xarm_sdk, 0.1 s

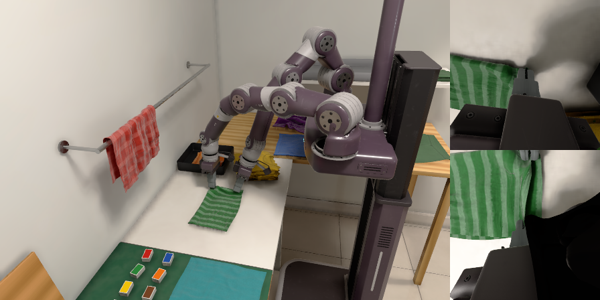R 410 2 793, 33 10 -94, 13 -99 -6, 2. L 526 -9 790, 0 6 -100, -6 -100 -6, 2. Base. Camera 128 1053 1565, 26 -84 -48, -96 -27 -5
right.set_servo_cartesian([410.3, 1.9, 793.0, -176.3, -19.8, 6.4])
right.set_gripper_position(17)
left.set_servo_cartesian([525.6, -8.9, 789.5, -176.8, 0.2, -3.3])
left.set_gripper_position(17)
base.move(0.0, 0.0, 0.0)

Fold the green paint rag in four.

right.set_servo_cartesian([409.6, 5.2, 803.2, -176.8, -19.7, 6.5])
right.set_gripper_position(0)
left.set_servo_cartesian([524.9, -5.8, 799.6, -176.8, 0.2, -3.3])
left.set_gripper_position(0)
